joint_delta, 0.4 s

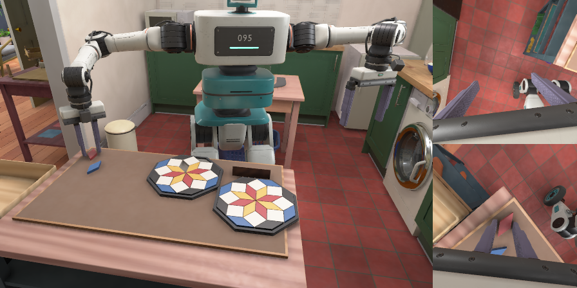R joints 106 114 -117 114 -101 82 -25, 247 -539 30, 0 0 -100, -46 89 0, 38. L joints 117 81 -108 123 -82 95 -127, 350 360 166, 0 0 -100, 20 -98 0, 128. Torso joints 253. Base. Camera 1180 -199 545, -88 9 -48, 10 100 1

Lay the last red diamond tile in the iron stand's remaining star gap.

R498498495499498492501485 B500500500
